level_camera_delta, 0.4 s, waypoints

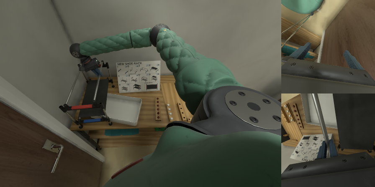R -306 539 637, 38 93 2, -92 38 -11, 10. L -295 958 -185, -25 87 42, -90 -5 -44, 110. Base. Head -38 50. Camera 1655, 0 77 64, 100 0 0

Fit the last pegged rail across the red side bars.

R499511500501500501490 L500500500 B500500500 E501500
